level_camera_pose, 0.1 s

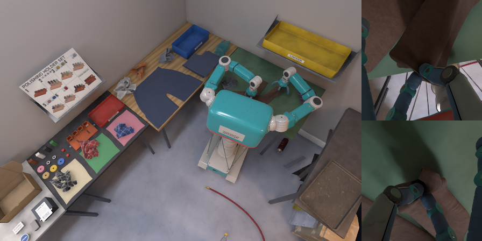R 743 1477 1021, 0 100 0, -68 0 -74, 0, tips 0 -6 124, 78 0 121, 0 7 124, -75 0 122. L 465 1452 932, 0 100 1, 99 0 -15, 0, tips 0 5 123, 75 0 122, 0 -8 123, -75 0 122. Base. Camera 2350, -7 89 45, 100 8 0
R686869505500600500432500426000t500500500i500500500m500500500r500500500 L616863483500600501599500485000t500500500i500500500m500500500r500500500 B500500500

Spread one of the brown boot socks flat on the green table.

R680869509500600500433500425000t500526480m500466469r500500501 L611862487500600501599500485000t500475480m500535469
